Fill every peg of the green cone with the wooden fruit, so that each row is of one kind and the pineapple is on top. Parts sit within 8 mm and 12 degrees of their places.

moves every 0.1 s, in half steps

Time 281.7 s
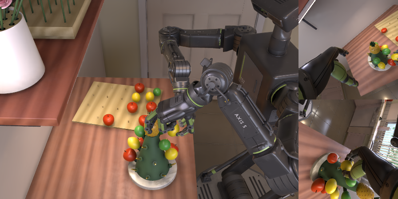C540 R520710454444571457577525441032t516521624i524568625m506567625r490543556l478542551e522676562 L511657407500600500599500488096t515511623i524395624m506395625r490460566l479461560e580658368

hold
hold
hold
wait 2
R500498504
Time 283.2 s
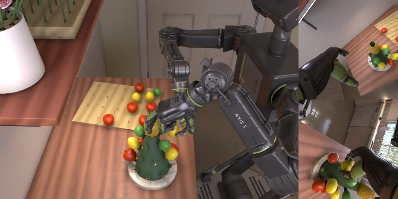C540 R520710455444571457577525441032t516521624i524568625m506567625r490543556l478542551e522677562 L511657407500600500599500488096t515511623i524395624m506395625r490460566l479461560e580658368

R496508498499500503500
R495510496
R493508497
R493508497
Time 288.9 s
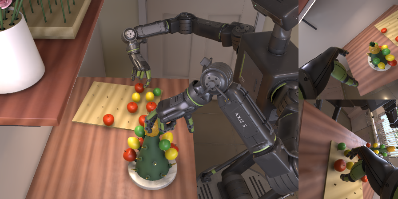C540 R487730553478594474575500434064t515507625i524586626m506587626r490540566l478539560e546681604 L511657408500600500599500488096t515511623i524395624m506395625r490460566l479461560e580658368

R502498499
hold
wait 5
R503512498t500504500i500496500m500495500
R503524498
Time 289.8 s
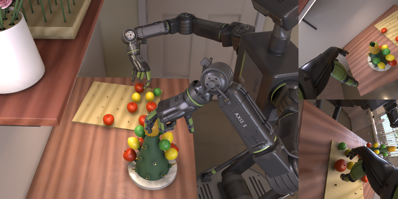C540 R487732552478594474576500434060t515509625i524584626m506584626r490540566l478539560e546682604 L511657407500600500599500488096t515511623i524395624m506395625r490460566l479461560e580658368

R502530499t500504500m500495500
R503528501t499504500i500495500m500495500
R503522501t499504500m501495500
R503514501t500504500i500495500m501494500
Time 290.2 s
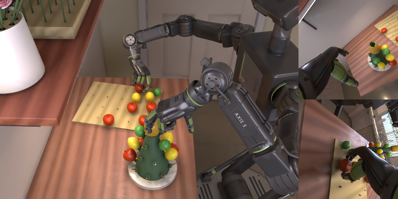C540 R487737552478594474575500434050t515513625i524579626m506578626r490540566l478539560e546684603 L511657408500600500599500488096t515511623i524395624m506395625r490460566l479461560e580658368

Rt500504500i500494500m500494500
Rt500504500i500494500m500494500
Rt500499500i500494500m500494500
Ri499499500m500494500
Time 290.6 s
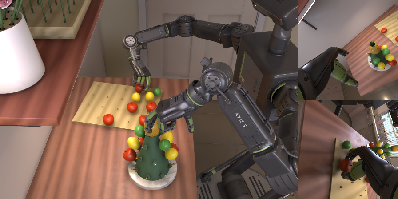C540 R487738552478594474575500434044t515513625i524573626m507572626r490540566l478539560e546685603 L511657408500600500599500488096t515511623i524395624m506395625r490460566l479461560e580658368

Rt501506499i499497499m500498499
R502494499t501516498i499495499m500497498r500501498l501500498
R502480499t501522496i499491498m500494497r500500497
R503462498i499490498m499492497l501500497
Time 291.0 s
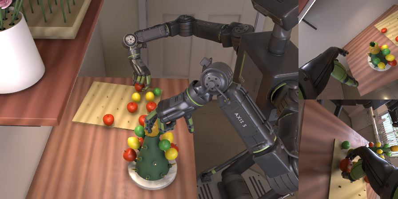C540 R487736552478594474575500434041t515516624i524574626m507572625r490540564l479539558e546684603 L511657408500600500599500488096t515511623i524395624m506395625r490460566l479461560e580658368

R513448490t501520496i499488497m499490497r500500497l501500497
R526442477500498504500i499488498r500500497
R546450456503496510500t500514498i499491498m500493498r500500497l501500498e521474523
R561460438508496516500r500500497l500500498
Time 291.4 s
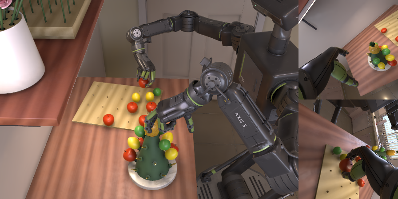C540 R494725546473593476576505436041t515516624i524573625m506571625r490540560l480539555e549680607 L511657408500600500599500488096t515511623i524395624m506395625r490460566l479461560e580658368

R566472423509494523500l500500498
R563480418508492525500t501517498m500493498r500501497l500500498
R561486412508492525500t501515498i499492499m500494498l500501498
R559488408507492524500t501517498i499491499m500493498
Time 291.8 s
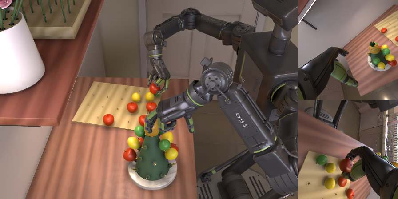C540 R506721528457588481577525441041t515516624i524573625m506571625r491541557l479540552e551678609 L511657407500600500599500488096t515511623i524395624m506395625r490460566l479461560e580658368

R555492406505494520500t501519497m500492498r499501499
R552494404503496521500t501521496i499489497m500491497l500501499e457496463
R547496404502496520500t501520496r499501499
R546496402503496517500r500501499l500501499
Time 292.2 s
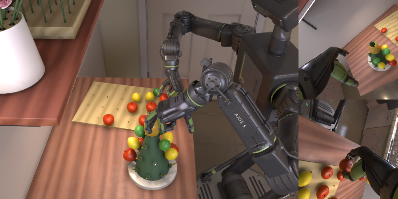C540 R517720507444581483574538444041t515516624i524573625m506571625r490542556l478541551e542678601 L511657407500600500599500488096t515511623i524395624m506395625r490460566l479461560e580658368

R542498400503498517500t501517497i499491498m500492498r500502499l500501499
R538500400500500516500t501515498i499492499m500493498
R535502399500500516500t501517497i499491499m500492498
R531502400500502516500t501519496i498489498m500491497
